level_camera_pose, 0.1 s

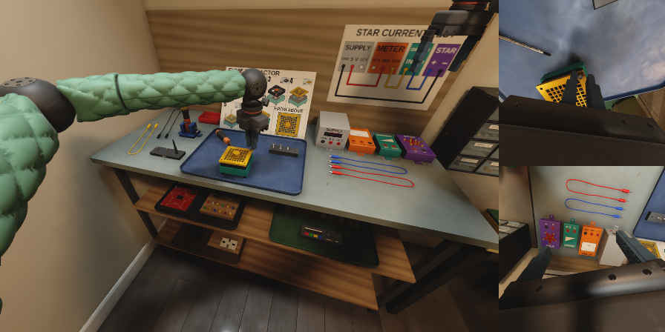R 513 114 583, 0 100 0, -99 0 -11, 110. L 8 371 592, 0 100 0, 68 0 -74, 15. Camera 1260, 0 62 78, 100 0 0
R628528396500600500401500489110 L502593398500600500568500426015

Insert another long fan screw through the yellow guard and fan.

L506590400500600500588500453015
